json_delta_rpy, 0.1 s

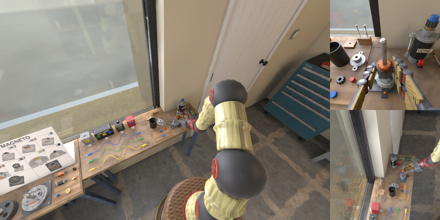R 649 -80 97, 77 27 -58, 33 -94 0, 38. Camera 54 171 949, 63 -16 -76, -24 -97 0

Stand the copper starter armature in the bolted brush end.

{"arm": {"grip": 0.20}}
